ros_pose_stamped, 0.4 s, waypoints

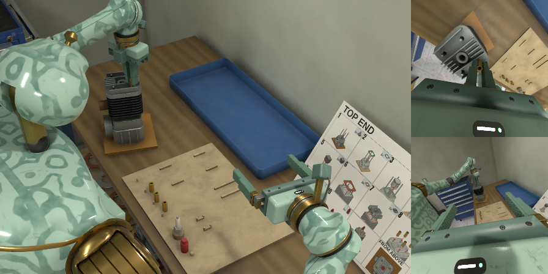R 424 -199 389, 24 97 -7, 97 -24 -9, 110. L 522 431 230, 0 0 -100, 25 -97 0, 11. Base. Camera -153 -722 1109, 49 60 -64, 77 -64 -1
right_pose: {position: {x: 0.4236, y: -0.1993, z: 0.3889}, orientation: {x: -0.594, y: -0.426, z: -0.517, w: 0.444}}
right_gripper: {position: 0.1100}
left_pose: {position: {x: 0.5221, y: 0.4310, z: 0.2295}, orientation: {x: -0.992, y: -0.124, z: -0.001, w: 0.001}}
left_gripper: {position: 0.0111}
base: {forward: 0.0000, left: 0.0000, turn_left: 0.000}

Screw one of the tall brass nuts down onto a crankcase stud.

right_pose: {position: {x: 0.4234, y: -0.1994, z: 0.3889}, orientation: {x: -0.594, y: -0.426, z: -0.517, w: 0.444}}
left_pose: {position: {x: 0.5219, y: 0.4303, z: 0.2290}, orientation: {x: -0.970, y: 0.243, z: -0.001, w: 0.000}}
left_gripper: {position: 0.0001}
base: {forward: -0.0002, left: -0.0001, turn_left: 0.000}
